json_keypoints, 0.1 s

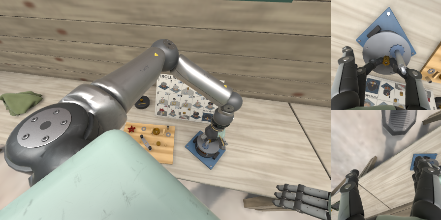R 351 -236 1181, 0 0 -100, 0 100 0, 126, tips 0 -75 145, 23 74 147, 0 74 147, -23 74 147. L 504 73 955, 4 -2 -100, -69 72 -4, 9, tips 0 15 145, 23 -83 144, 0 -12 146, -23 -78 145. Base. Head 41 51. Camera 113 49 1606, 47 41 -78, 66 -75 0
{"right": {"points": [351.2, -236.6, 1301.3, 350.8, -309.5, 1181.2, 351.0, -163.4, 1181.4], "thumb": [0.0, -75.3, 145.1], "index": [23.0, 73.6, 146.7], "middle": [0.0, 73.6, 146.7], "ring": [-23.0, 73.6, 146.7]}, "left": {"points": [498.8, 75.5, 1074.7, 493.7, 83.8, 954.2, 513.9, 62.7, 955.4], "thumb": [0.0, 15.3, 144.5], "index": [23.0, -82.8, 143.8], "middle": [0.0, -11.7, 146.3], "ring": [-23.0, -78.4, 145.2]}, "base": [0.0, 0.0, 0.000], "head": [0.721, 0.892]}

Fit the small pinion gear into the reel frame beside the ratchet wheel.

{"right": {"points": [350.9, -236.5, 1301.4, 350.6, -309.5, 1181.4, 350.7, -163.4, 1181.4]}, "left": {"points": [498.4, 75.0, 1073.3, 493.8, 82.9, 952.8, 513.2, 62.6, 954.0], "thumb": [0.0, 16.2, 144.5], "index": [23.0, -83.8, 143.8], "ring": [-23.0, -79.2, 144.8]}, "base": [0.1, -0.1, 0.000]}
